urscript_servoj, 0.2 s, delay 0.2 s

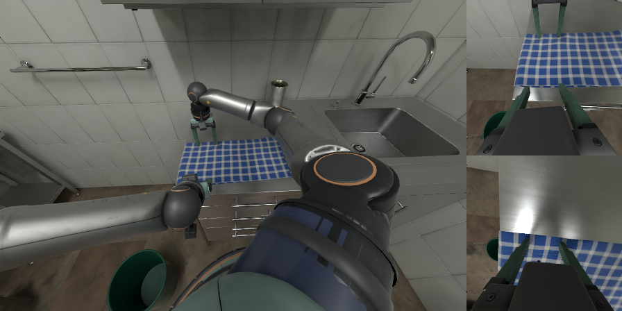R joints 63 47 -56 76 -111 98 -117, 515 -352 924, 1 -1 -100, -67 -75 0, 63. L joints 98 -9 -108 109 46 -66 97, 352 -182 972, 52 -44 -74, -62 -78 2, 60. Torso joints 378. Head -48 48. Camera 92 -58 1396, 45 -50 -74, -74 -67 0
servoj([1.1029, 0.8276, -0.9808, 1.3228, -1.9396, 1.7069, -2.0363]) # right
rq_move(54) # right
servoj([1.7176, -0.1642, -1.8825, 1.8975, 0.7983, -1.1472, 1.6911]) # left
rq_move(63) # left
set_torso([0.378])
set_head([-0.8393, 0.8388])

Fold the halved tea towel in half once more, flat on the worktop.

servoj([1.0975, 0.8254, -0.9833, 1.3180, -1.9412, 1.6992, -2.0390]) # right
servoj([1.6573, -0.2523, -1.9292, 1.8116, 0.6857, -1.1862, 1.7630]) # left
rq_move(76) # left
